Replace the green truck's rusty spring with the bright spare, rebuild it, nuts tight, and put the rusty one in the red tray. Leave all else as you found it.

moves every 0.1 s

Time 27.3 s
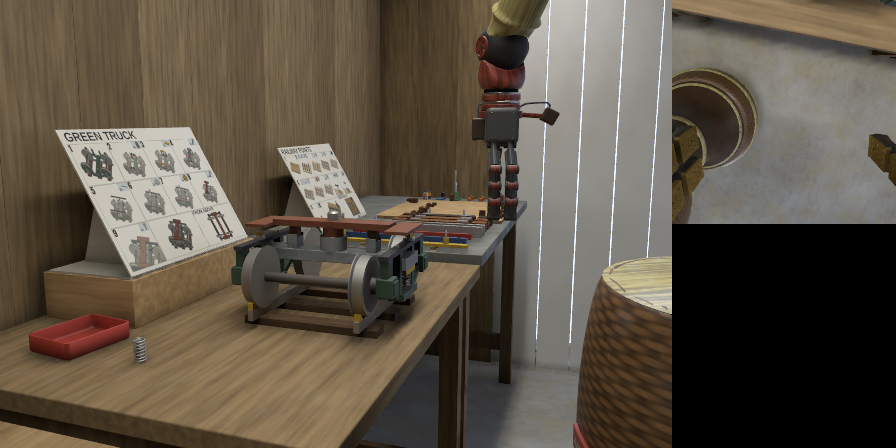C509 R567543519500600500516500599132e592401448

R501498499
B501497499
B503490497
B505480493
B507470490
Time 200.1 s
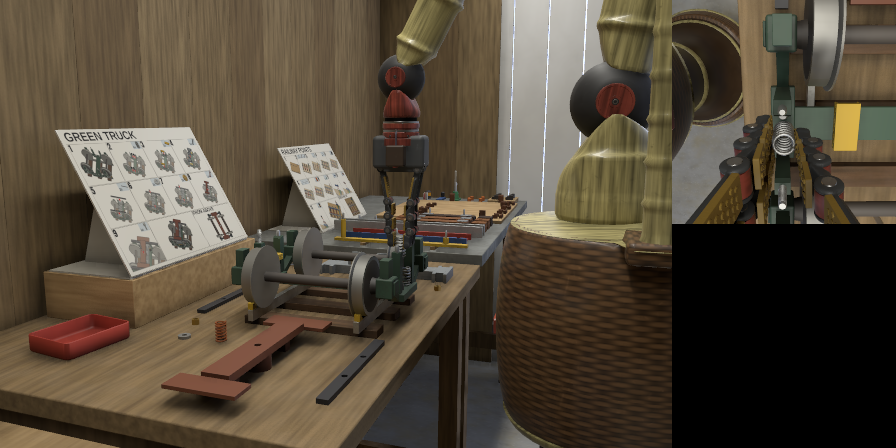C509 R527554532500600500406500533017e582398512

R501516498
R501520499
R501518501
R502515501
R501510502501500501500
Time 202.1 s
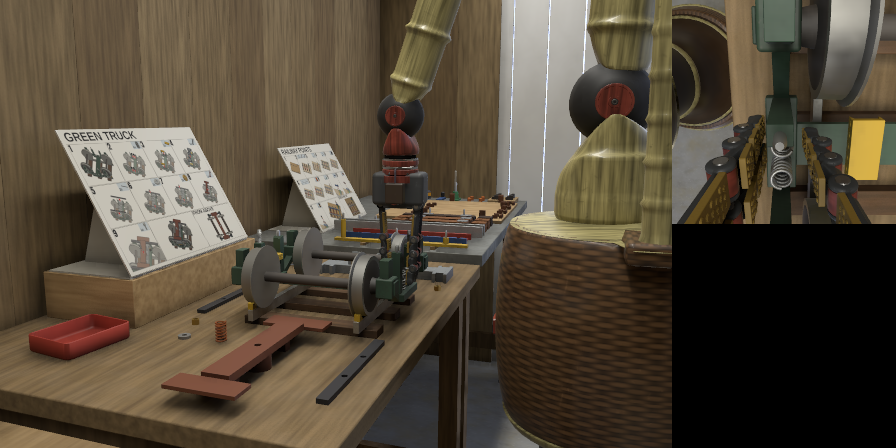C509 R527570532500600500406500533032e569405517

hold
hold
R501484501
R502469501
R502458500
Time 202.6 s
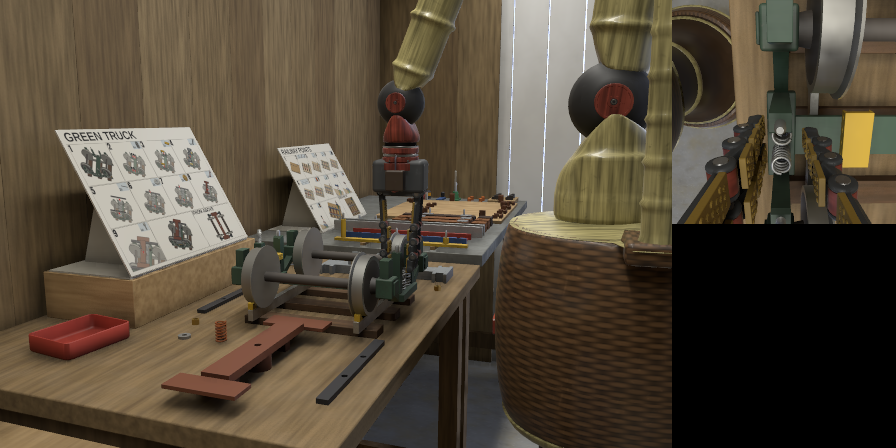C509 R527562532499600501406499533031e574402515

R501457500500500500510
R496456504
R490460508
R480477514499502499500
R471500519
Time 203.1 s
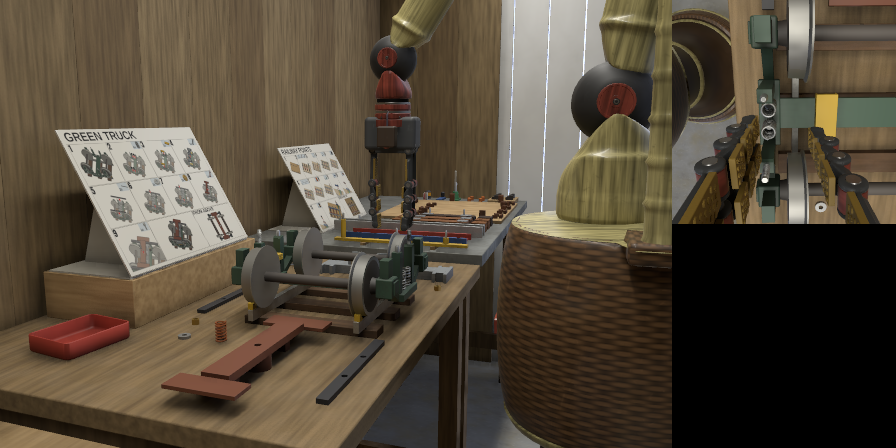C509 R522546535499600500406499535041e586395511

R467528522499503499500
R470547521
R482550514
R492540507501501501500
R500521501
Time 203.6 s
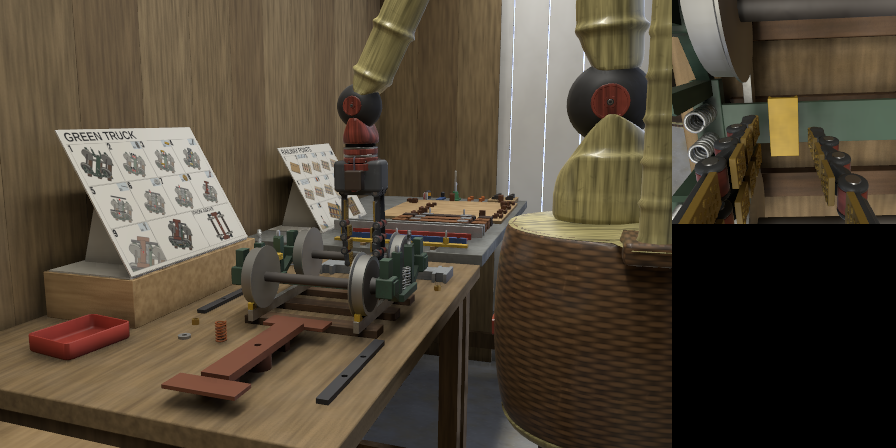C509 R510566543501600499407501537041e563407522

hold
R501498500
hold
hold
R500507501
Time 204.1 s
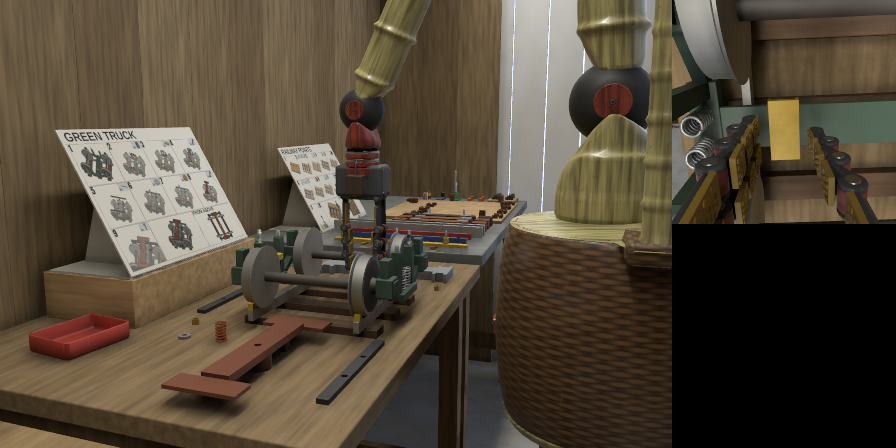C509 R510567543500600500407500537042e561408522

R500513501
R501515501
R501511501500500501500
R502505501
R502501500
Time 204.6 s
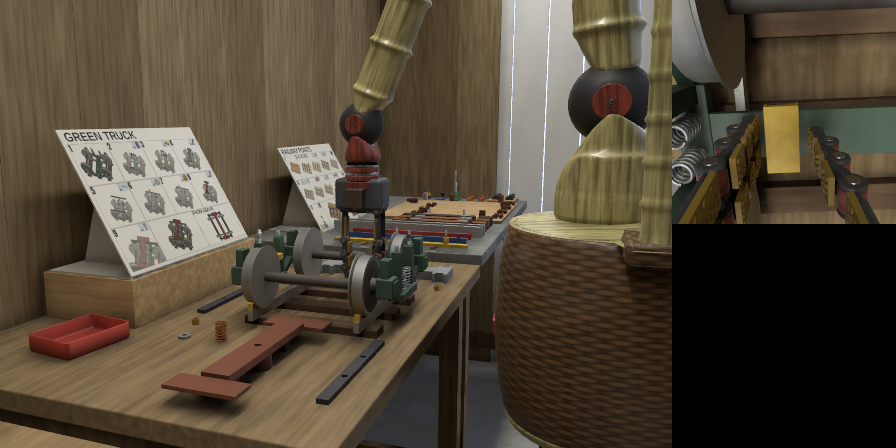C509 R510573543500600500407500537042e557412524

hold
R501499500500500500478
hold
hold
hold
hold
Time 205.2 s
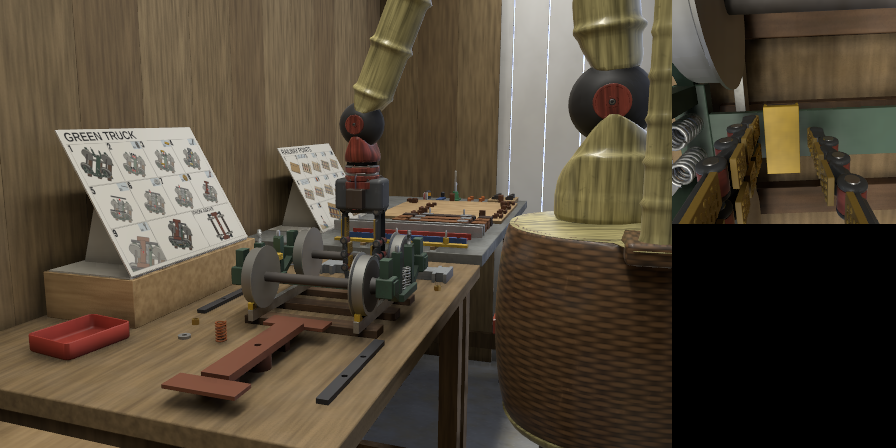C509 R510573543500600500407500537039e557412524

hold
hold
hold
hold
hold
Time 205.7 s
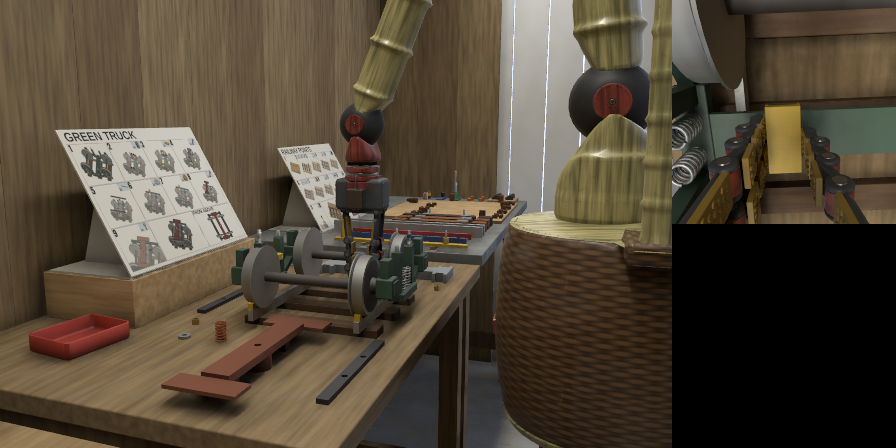C509 R510573543500600500407500537028e557412524

hold
hold
R501497500
R501492500
R501486500
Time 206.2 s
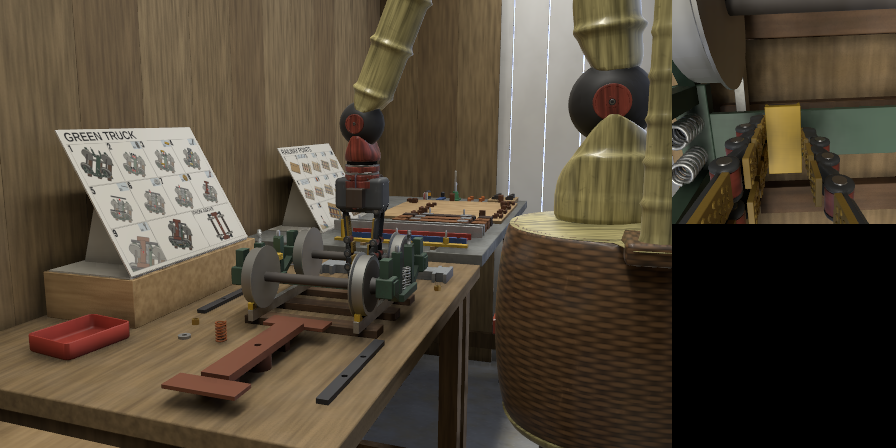C509 R510572543500600500407500537028e558411524

R502481501
R502481501
R501487501
hold
hold
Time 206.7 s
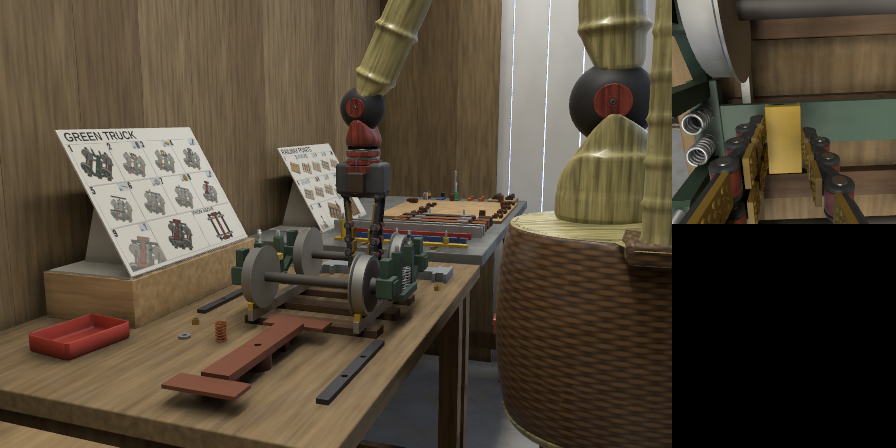C509 R511566543500600500407500537028e562408522

hold
hold
hold
hold
R502498500
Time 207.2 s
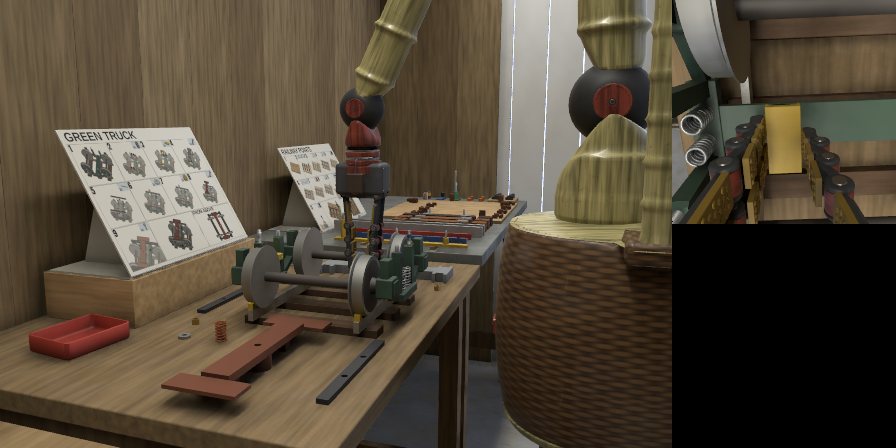C509 R510566543500600500407500537028e562408522

R502497500
hold
R502498500
hold
hold
R502485500
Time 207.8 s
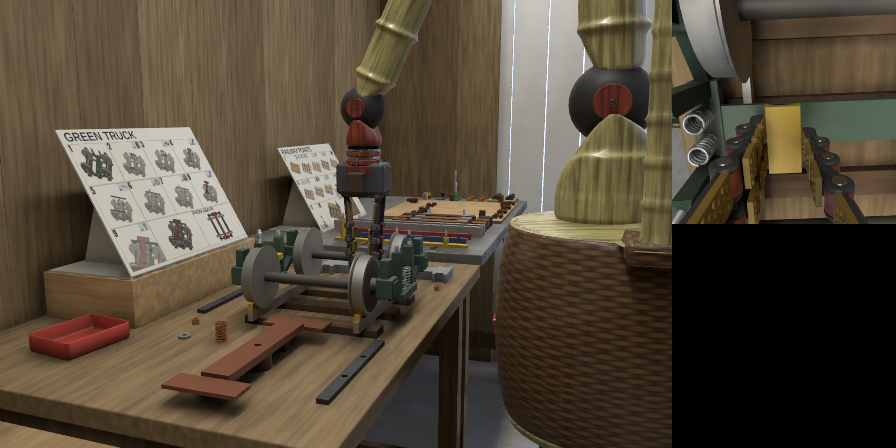C509 R511566543500600500407500537028e562407522

R504470499
R509453497
R517446494
R526447491
R533456488
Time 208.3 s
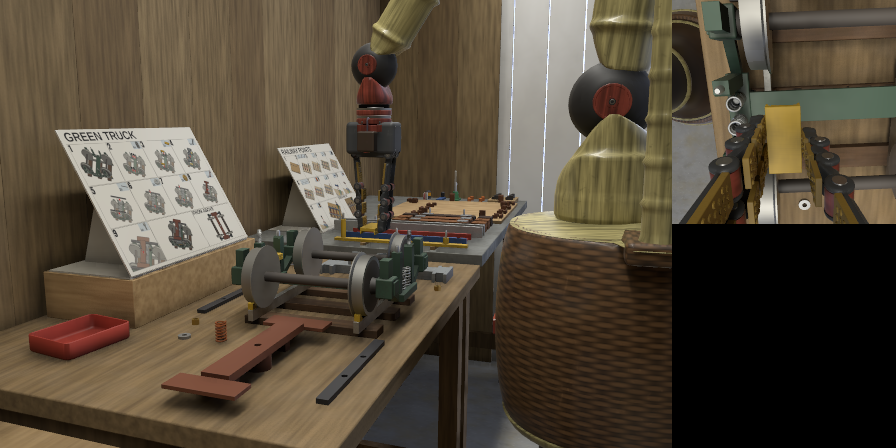C509 R517545540499600501407499537028e581396514

R534476488
R530494490
R520514493
R511526496
R505530499
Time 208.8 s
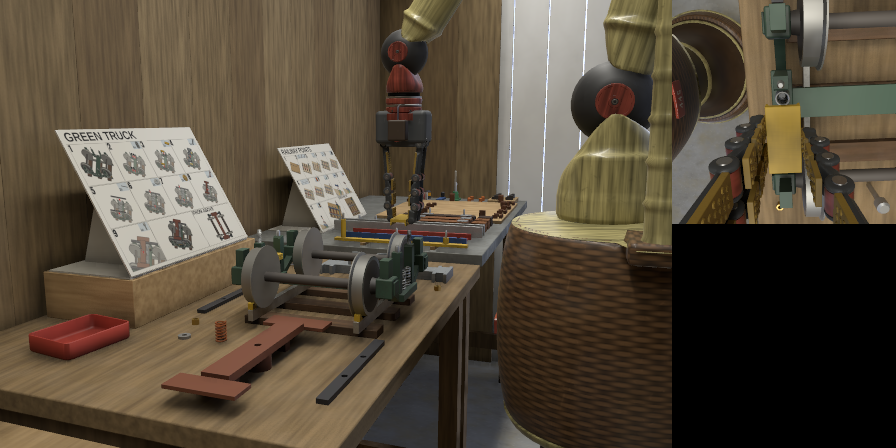C509 R528545536500600500407500537028e590394510

R503525500
R502513500
hold
hold
hold
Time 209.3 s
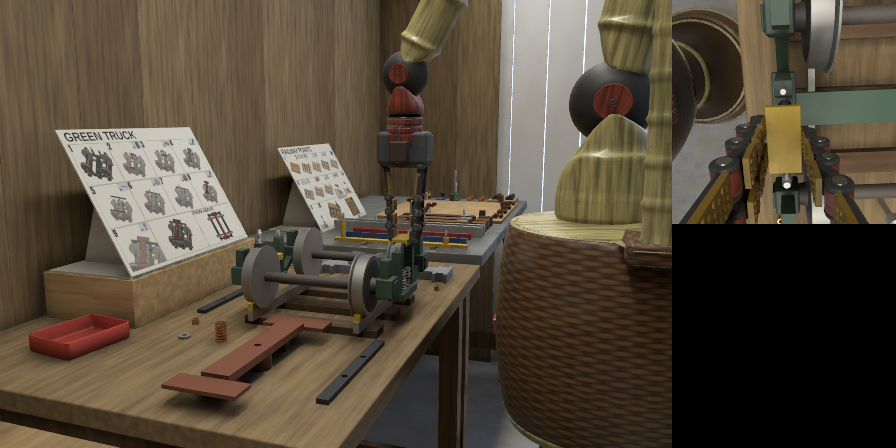C509 R529552535500600500407500537028e585397513

R501499501
hold
hold
R500499501
hold
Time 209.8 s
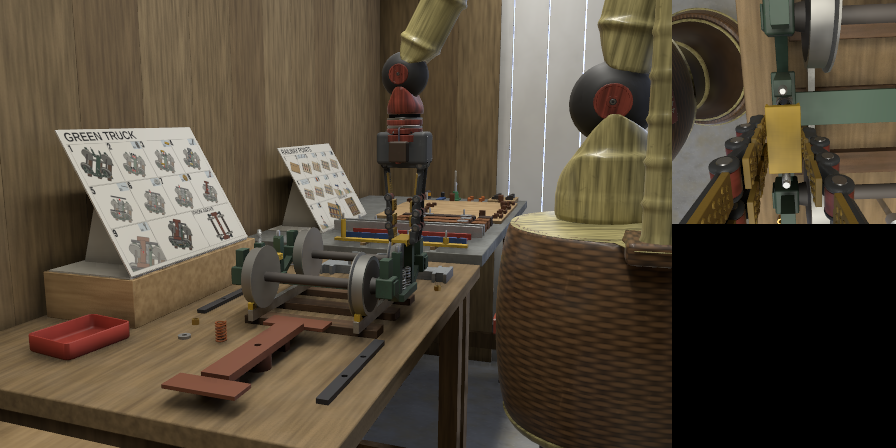C509 R529552536500600500407500537028e585397513

hold
hold
hold
R502500501
R502502501
R501505500
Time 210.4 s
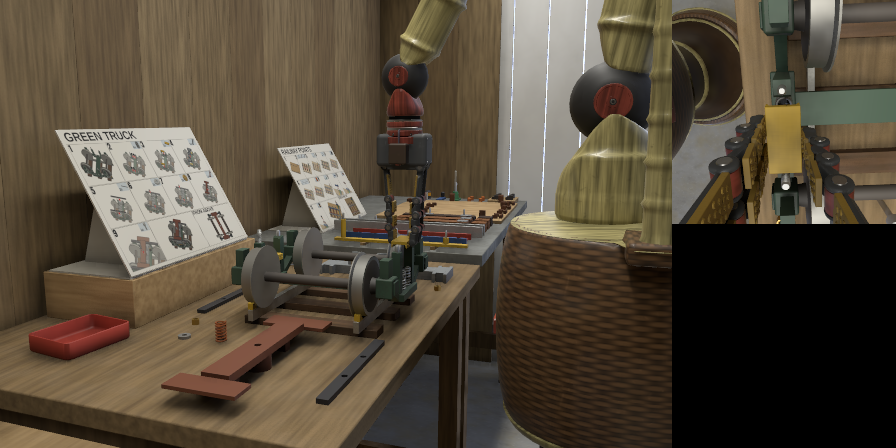C509 R529553536500600500407500537028e584397513

R501505500
R501505500
hold
hold
hold
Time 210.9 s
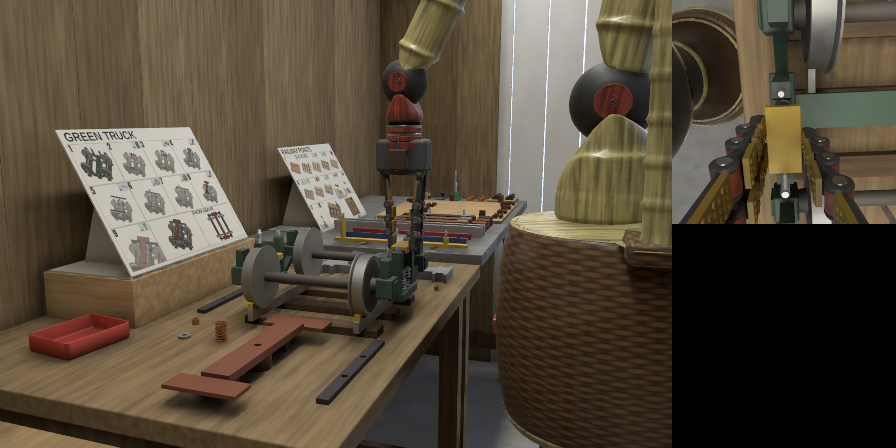C509 R529555536500600500407500537028e582398514

hold
hold
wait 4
R502506500
R501514500
R501519500
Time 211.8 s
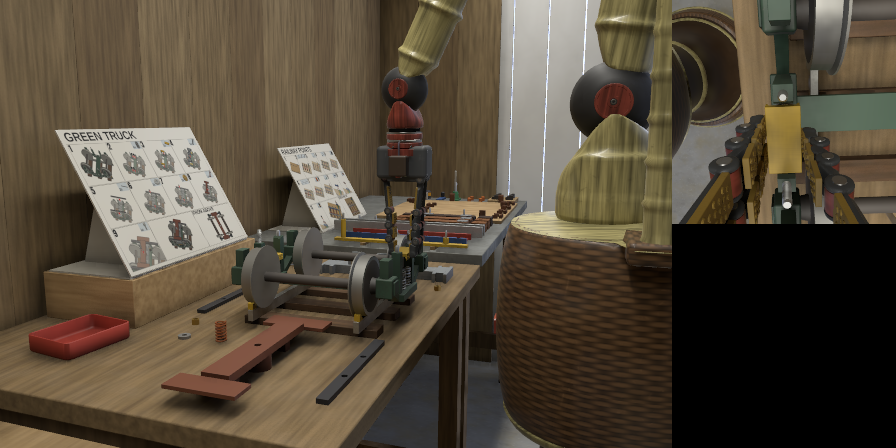C509 R529559536500600500407500537028e579400515

R500518501
R502515500
R502510500501500501500
R502504500
hold
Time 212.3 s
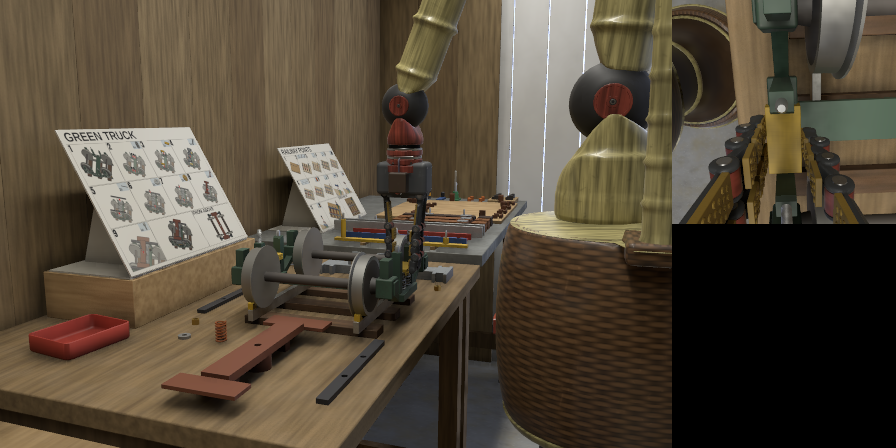C509 R529565536500600501407499537028e574403517

hold
R501499501500500500515
R501499501500500500514
hold
R501499500
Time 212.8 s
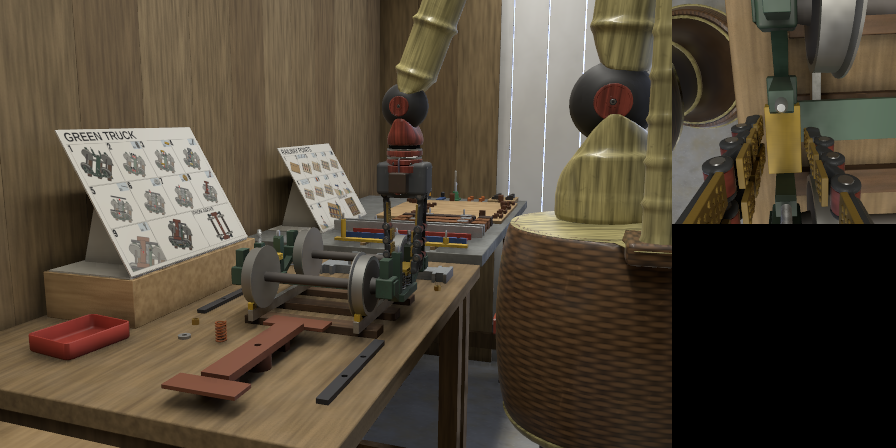C509 R529565536500600501407499537038e574403517

R501499500
hold
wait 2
R501485500
R501470501500500500526
R501454504500502500500
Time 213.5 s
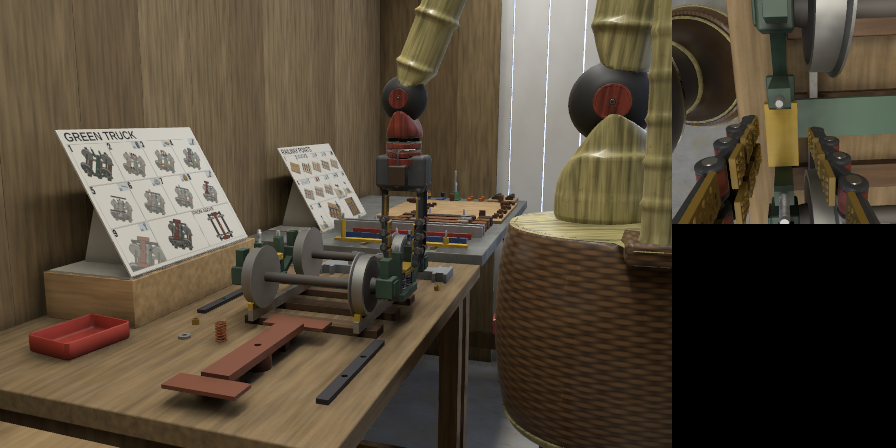C509 R528560536499600501407499537042e578400515

R503448509499505500500
R501447521499510500500
R500454533500516499500
R499468545500523499500
R499482553500528499500
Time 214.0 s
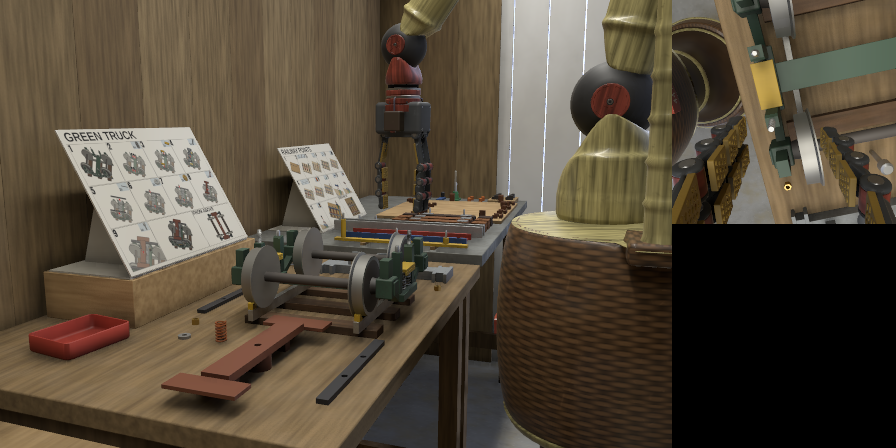C509 R528538548499600501417499556068e593393512

R500495556500529499500
R500503557500529500500
R500511556500529500500
R501516556501529500500
R500520555501529499500
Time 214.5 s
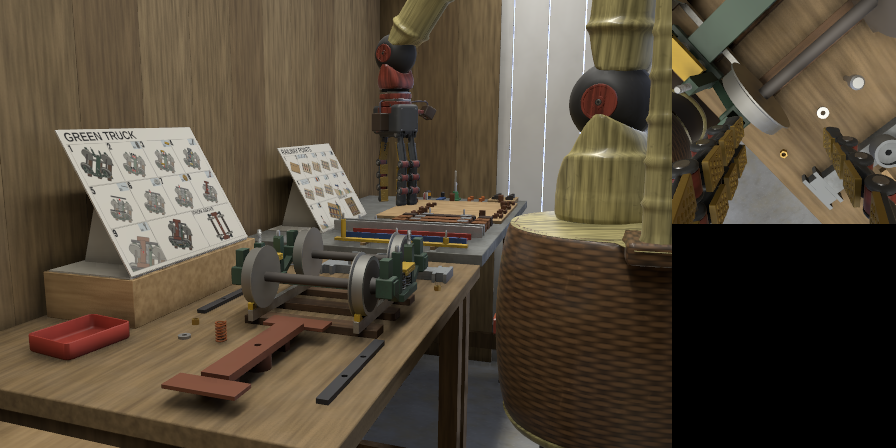C509 R528540576499600499454501589068e583397526

R500523554501528500500
R500527553501528500500
R500529551502527500500
R500532550502526500500
R500534548502526500500
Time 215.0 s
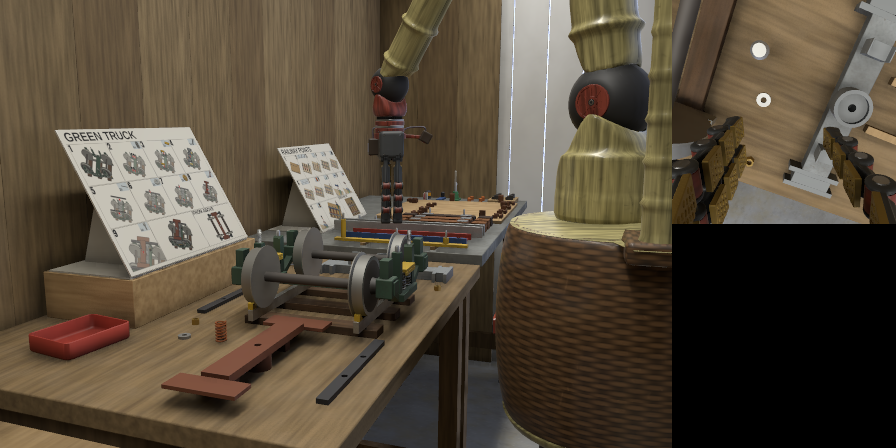C509 R527554602500600499500501600068e573408547

R500536546501525500500
R499536543501523500500
R500532534501518500500
R500524524502513500500
R501512512502507500500
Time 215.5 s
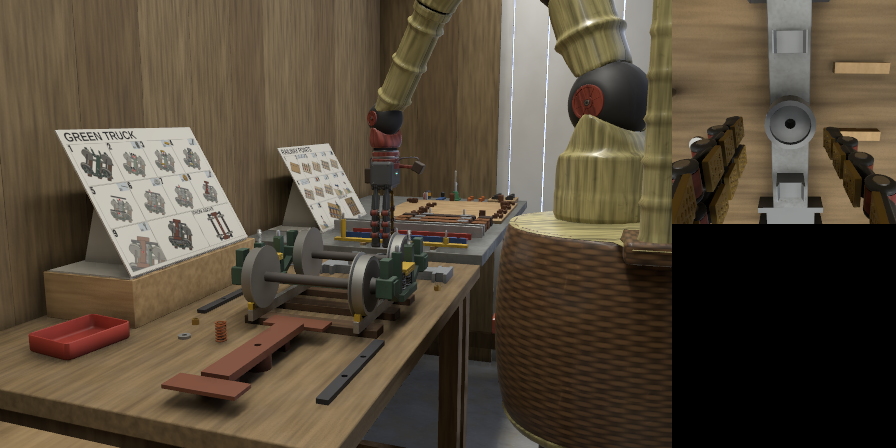C509 R527571622500600499534501594068e567423565

R501504503
hold
hold
hold
hold
hold
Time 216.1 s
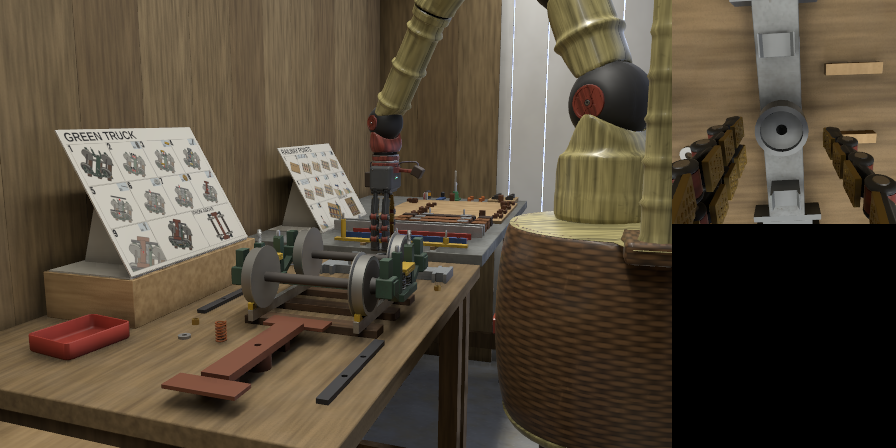C509 R527573623500600500537500593068e566424566

R500498498
R500498497
hold
hold
hold
R501507499500500501500
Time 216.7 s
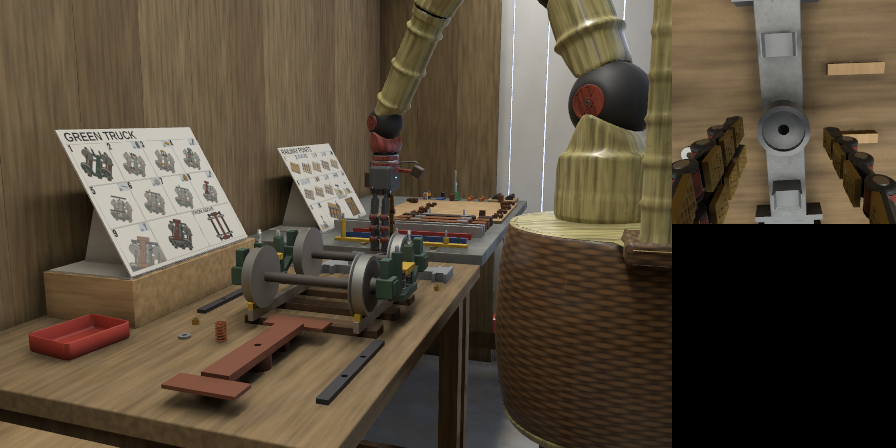C509 R527573622500600500537500593068e566424565

R501516499500499501500
R501521498
R500517499
R500508499
hold
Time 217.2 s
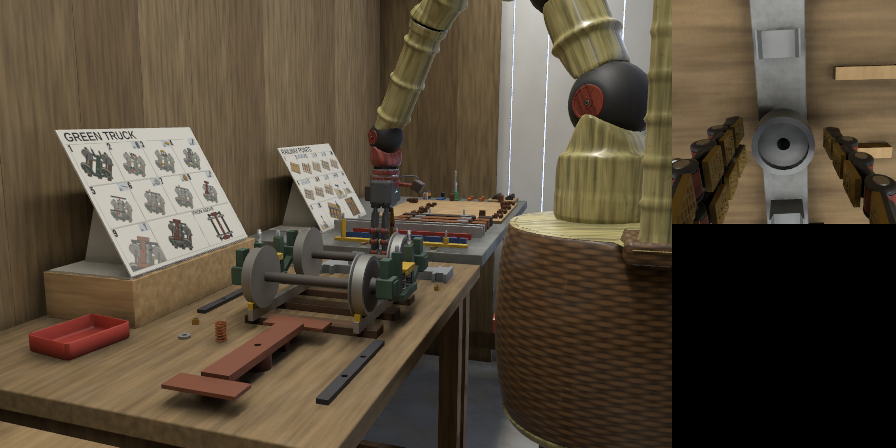C509 R527581623500600500536500593068e564429569

hold
R501498499500500500470
hold
hold
hold
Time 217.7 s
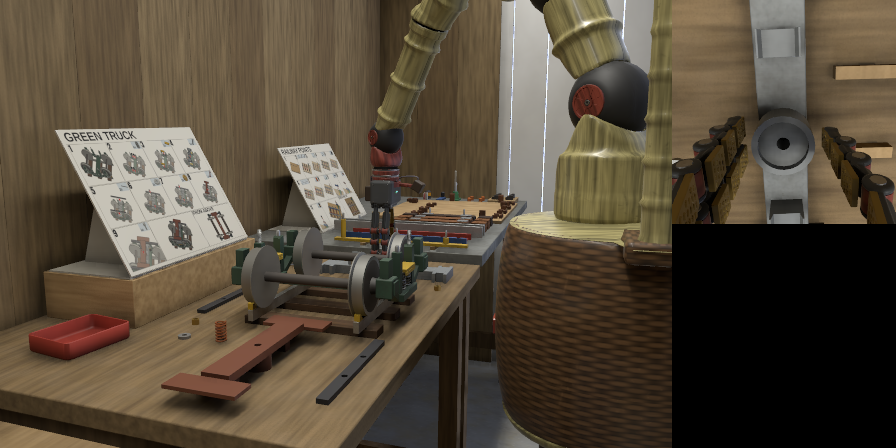C509 R527581623500600500536500593062e564429569

hold
hold
hold
hold
hold
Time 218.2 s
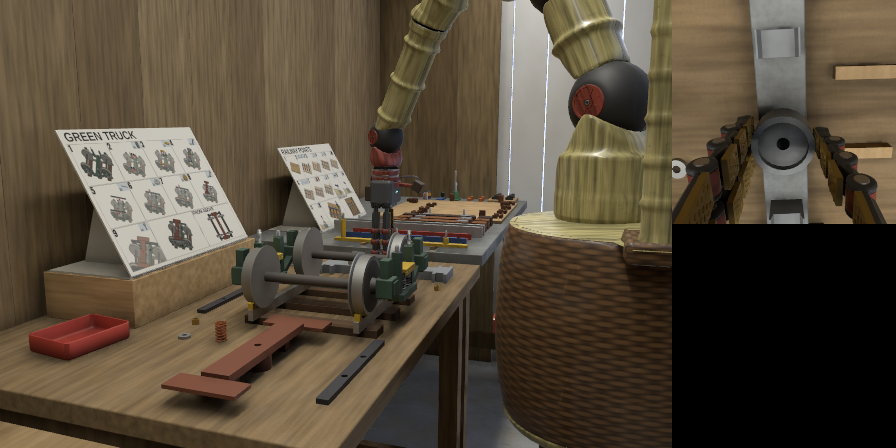C509 R527581623499600500536500593050e564429569

hold
R501497498
R501492498
R501486498
R500478499
